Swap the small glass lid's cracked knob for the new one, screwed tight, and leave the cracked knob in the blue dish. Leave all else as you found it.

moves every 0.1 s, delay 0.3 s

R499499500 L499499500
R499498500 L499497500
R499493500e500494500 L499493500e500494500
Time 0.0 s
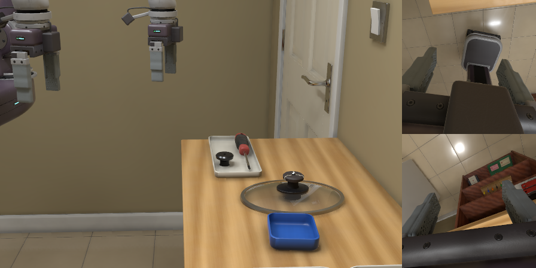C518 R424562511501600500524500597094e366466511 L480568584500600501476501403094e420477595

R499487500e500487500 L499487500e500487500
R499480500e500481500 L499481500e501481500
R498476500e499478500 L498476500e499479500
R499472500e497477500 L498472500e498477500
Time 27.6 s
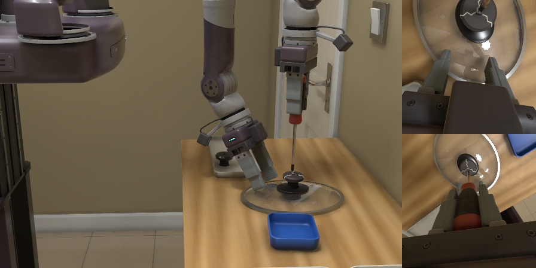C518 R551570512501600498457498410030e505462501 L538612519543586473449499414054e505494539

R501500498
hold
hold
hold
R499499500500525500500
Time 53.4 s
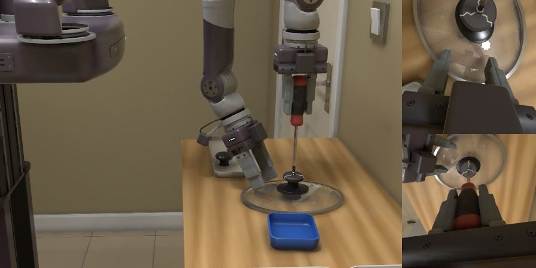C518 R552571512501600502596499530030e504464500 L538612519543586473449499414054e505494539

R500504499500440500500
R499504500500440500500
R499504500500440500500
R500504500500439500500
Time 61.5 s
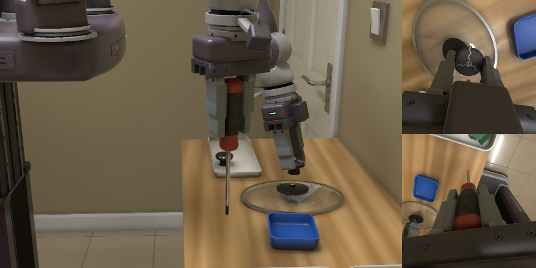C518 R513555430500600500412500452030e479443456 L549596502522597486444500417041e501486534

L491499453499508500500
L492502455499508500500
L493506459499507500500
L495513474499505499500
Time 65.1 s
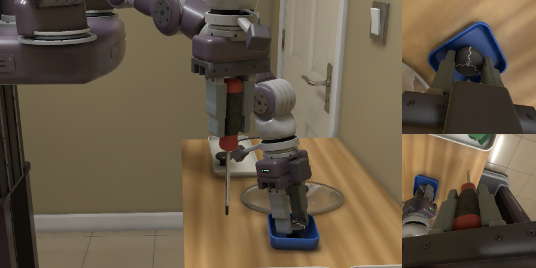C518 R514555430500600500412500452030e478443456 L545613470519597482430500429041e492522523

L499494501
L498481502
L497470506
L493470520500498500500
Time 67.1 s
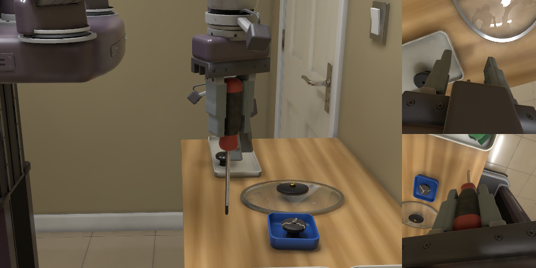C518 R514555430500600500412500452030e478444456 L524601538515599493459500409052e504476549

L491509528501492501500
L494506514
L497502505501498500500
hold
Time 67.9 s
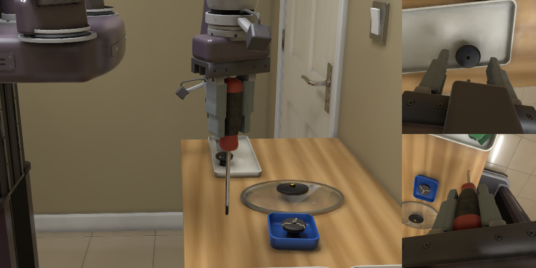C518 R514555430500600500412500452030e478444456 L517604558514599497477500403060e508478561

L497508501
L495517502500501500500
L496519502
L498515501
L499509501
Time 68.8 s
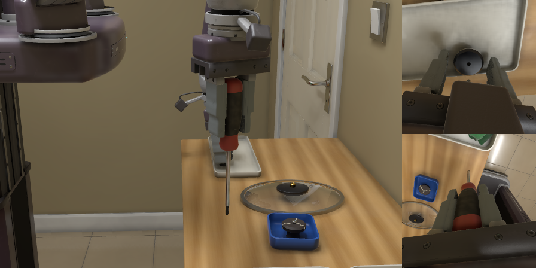C518 R514555430500600500412500452030e478444456 L517612559513599497476500403060e510486560

L499499501500500500460
L500499501500500500490
L499496501500500500490
L499483501500500500490
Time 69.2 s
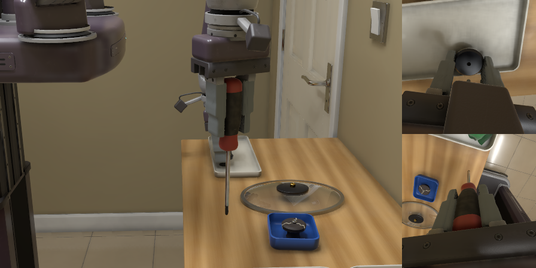C518 R513555430500600500412500452030e478444456 L516612559513599497476500403041e510486560

L500468499
L506459492500502500500
L512460482500505500500
L521473470499507500500
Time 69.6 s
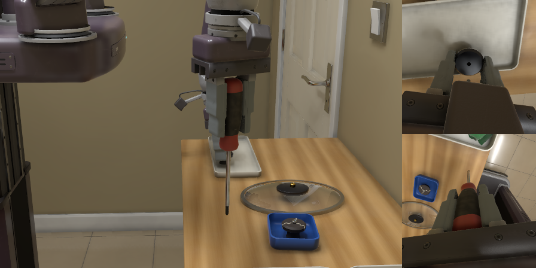C518 R514555430500600500412500452030e478444456 L517608559513599497476500403041e508479560

L527488461499509500500
L531498457500509500500
L532499456500508500500
L530499456499508499500
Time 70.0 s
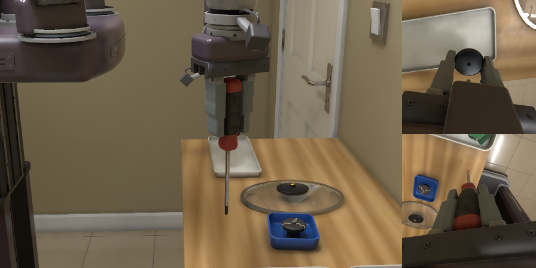C518 R513555430500600500412500452030e478444456 L523594549513599496469500405041e503470555

L530498456499507499500
L530498456499507499500
L529499458499506500500
L525499465499505500500
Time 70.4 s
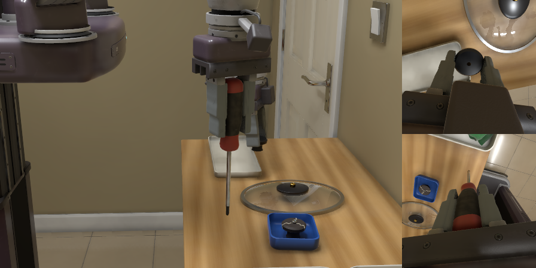C518 R514555430500600500412500452030e478444456 L537595531512599495458500409041e503475546

L518499474499503499500
L509499486
L502499497
hold
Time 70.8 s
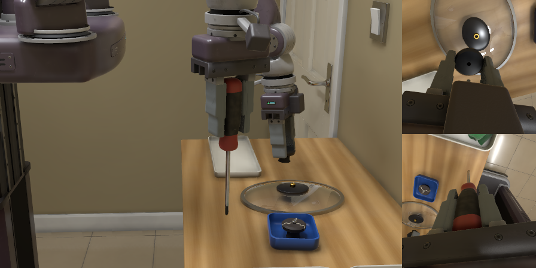C518 R514555430500600500412500452030e478443456 L549594515511599494451500413041e504484539

hold
L500513501
L500525501
L500525501
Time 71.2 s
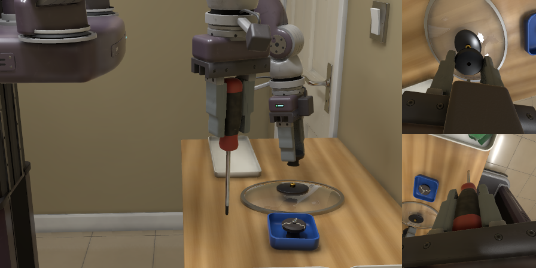C518 R513555430500600500412500452030e478443456 L550594513512599493450500413041e504485539

L499516501
L498509501
L498504501
L499503501
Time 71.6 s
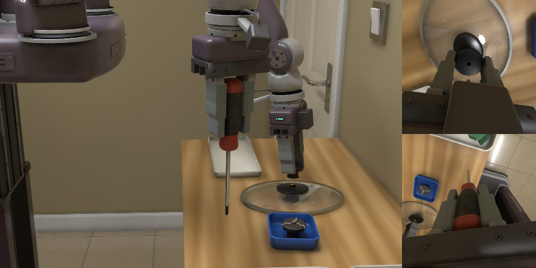C518 R514555430500600500412500452030e478443456 L551603513512599493451500413041e505493538

L499503501
L499503501
L499503501
hold
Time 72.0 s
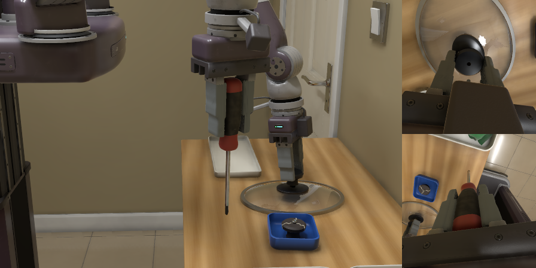C518 R513555430500600500412500452030e478443456 L551606513512599493450500413041e506495538

hold
hold
L499500501
L499501501
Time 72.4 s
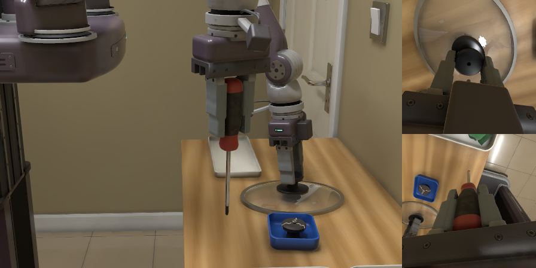C518 R514555430500600500412500452030e478443456 L551607513512599493451500413041e506496538

hold
hold
L499501501500500500515
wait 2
L499496501
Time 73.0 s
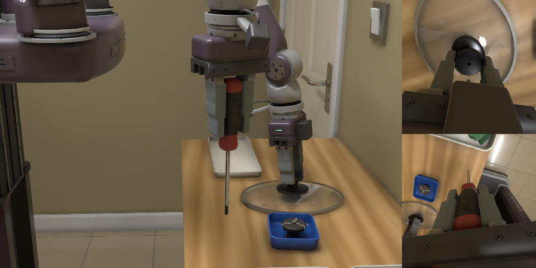C518 R513555430500600500412500452030e478444456 L551607513512599493451500413046e506496538

L498485497499501500500
L497475489499503499500
L496481471499506498500
L493494455498509497500
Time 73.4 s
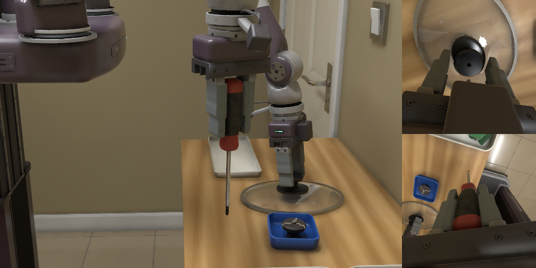C518 R514555430500600500412500452030e478443456 L551606513512599493450500413056e505494538

L492501447497510497500
L492502446497510497500
L492502447497509496500
L492502448497509496464
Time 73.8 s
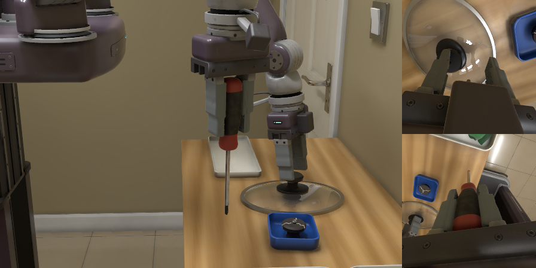C518 R513555430500600500412500452030e478444456 L549601498515598490442500418056e501495531

L493503456496507497500
L494504466497506498500
L496503481
L498501494
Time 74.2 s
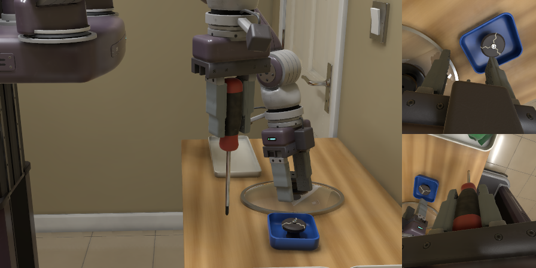C518 R514555430500600500412500452030e478443457 L547602476518597485432501427038e495507523

hold
hold
hold
hold
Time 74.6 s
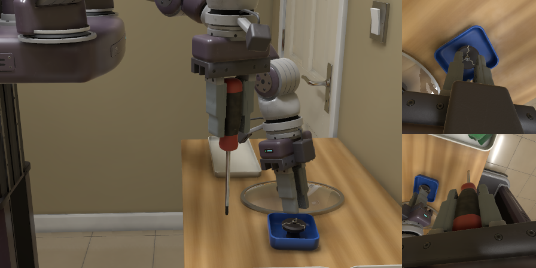C518 R514555430500600500412500452030e478443457 L546603469518597482429500429020e493513522

L498500501
L499502501
L500504501
L500504501
L499504501
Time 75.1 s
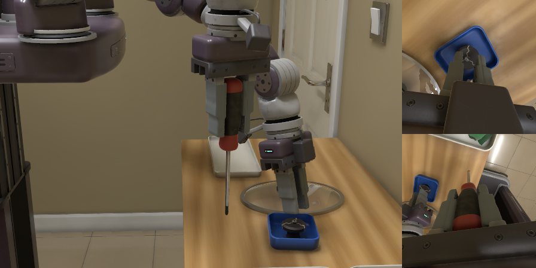C518 R513555430500600500412500452030e478443456 L546604469518597482429500429020e493513522

L498504501
L498504501
L499504501
L499504502
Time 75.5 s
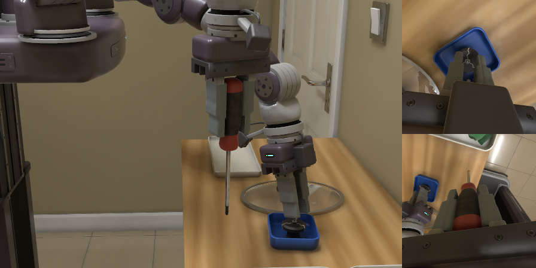C518 R514555430500600500412500452030e478443456 L546606469518597482429500429020e493518522

L499502502
L498501501
L498501501
L498501501
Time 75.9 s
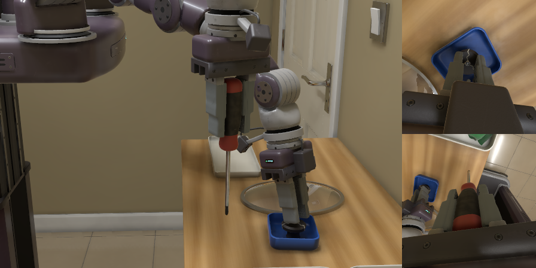C518 R514555430500600500412500452030e478443456 L546608469518597482429500429020e492521523

L498502502
L498498502
hold
hold
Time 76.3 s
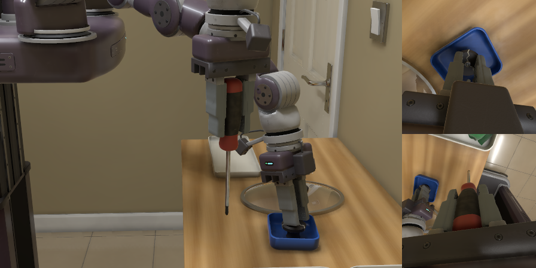C518 R513555430500600500412500452030e478443456 L547609468518597482429500429020e492523523

hold
hold
hold
hold
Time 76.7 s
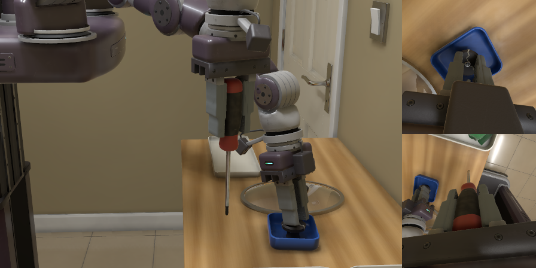C518 R514555430500600500412500452030e478443456 L546609468518597482429500429020e492522523

L499499501499500500480
hold
hold
hold
L498498502
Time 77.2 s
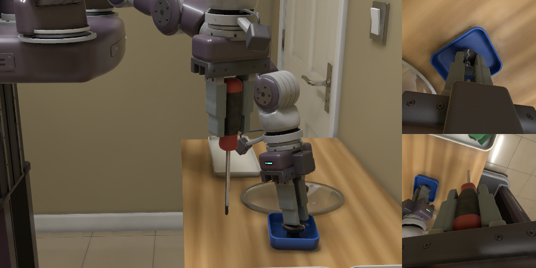C518 R513555430500600500412500452030e478443456 L547609468518597481429500429007e492522523

L498494502
L499489502
L499487501
L498487502
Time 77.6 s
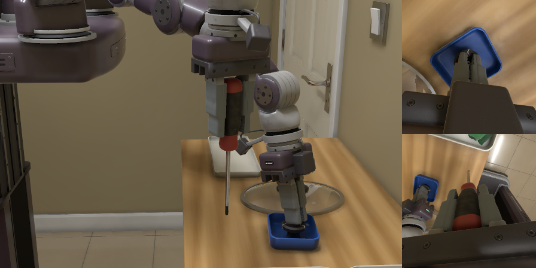C518 R514555430500600500412500452030e478443456 L546608468518597481429500429007e492520523

L498486501
L499484502
L499475506501499500500
L501467513501498500500
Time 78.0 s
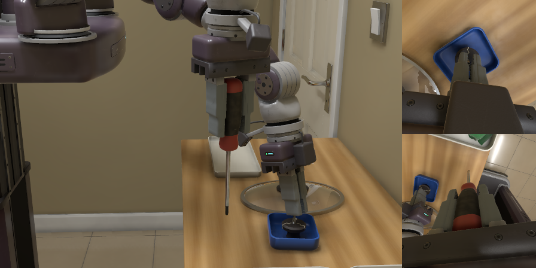C518 R514555430500600500412500452030e478443456 L546603468518597481429500429007e493513522

L503474530500496500500
L505489546500493500500
L507497555500491500500
L508499557501490500500
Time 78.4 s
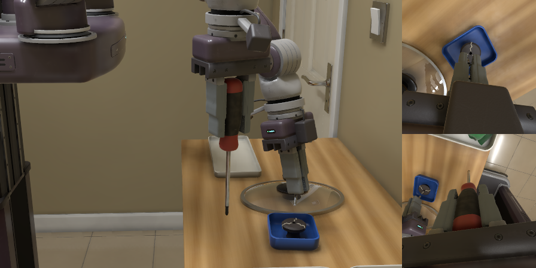C518 R513555430500600500412500452030e478443456 L547593474519596482431500427007e495497523

L507499556501490500500
L507500554501490500500
L506502546501491500500
L504503536501493500500
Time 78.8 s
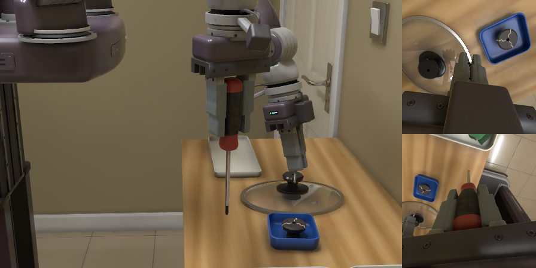C518 R514555430500600500412500452030e478443456 L550592497521596484442500419007e500485533

L502502521500496500500
hold
hold
hold
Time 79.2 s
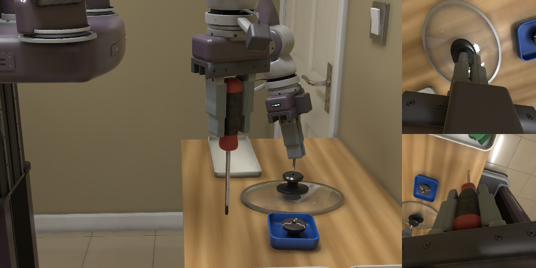C518 R514555430500600500412500452030e478444456 L552594512522597487450500413007e503482540

L499499501
hold
L499501502
L498502502
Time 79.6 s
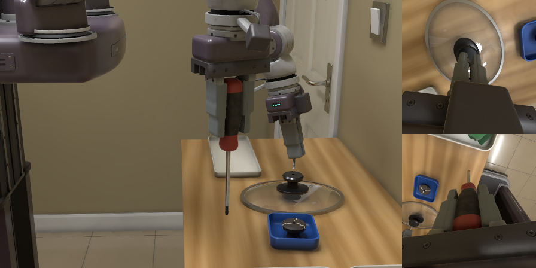C518 R514555430500600500412500452030e478444456 L552594512523597487450500413007e503482540

L498503502
L499503501
L499502501
L499502501
L498504501
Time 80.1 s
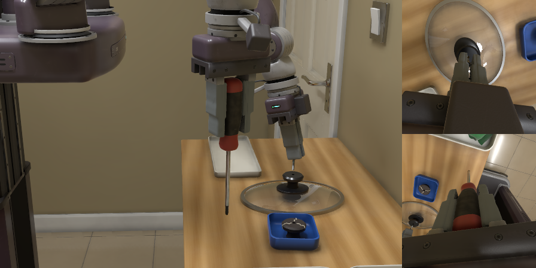C518 R514555430500600500412500452030e478443456 L552595512523597487450500413007e503484540

L499505501
L499505501
L499504501
L499504501
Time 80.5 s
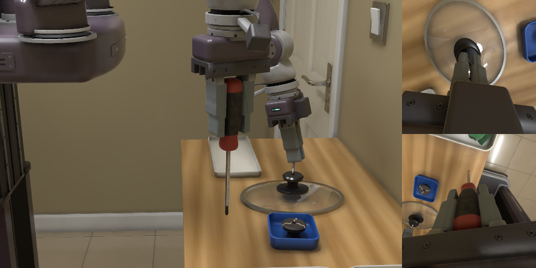C518 R514555430500600500412500452030e478443456 L552597512522597487450500413007e504485540

L499505501
L499505501
L499504501
L499503501
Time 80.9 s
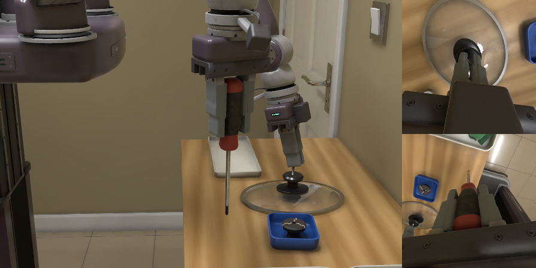C518 R514555430500600500412500452030e478443456 L552599512522597487450500413007e504487539

L499503501
L499502501
L499501501
hold
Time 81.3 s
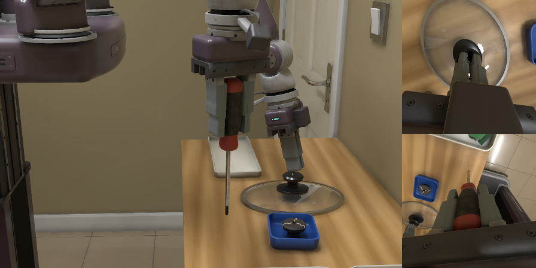C518 R514555430500600500412500452030e478443456 L552601512522597487450500413007e504489539

hold
hold
hold
L499499501500500500540
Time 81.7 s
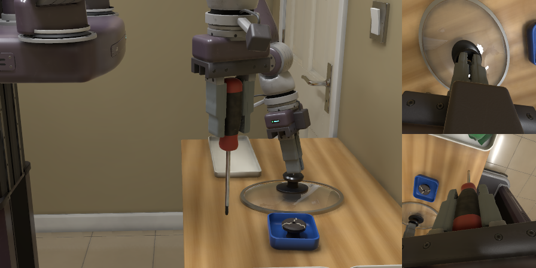C518 R514555430500600500412500452030e478443456 L552602512523597487450500413007e504490539

L499499501500500500540
L499499501500500500531
hold
hold
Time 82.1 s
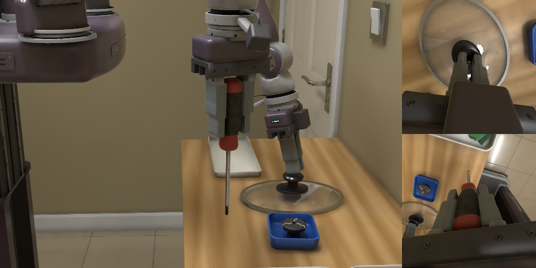C518 R514555430500600500412500452030e478444456 L552602512522597487450500413040e504490539

hold
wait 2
L492501505498500497500
L480504512495500491500
R502499510500497500500 L470508518493500487500
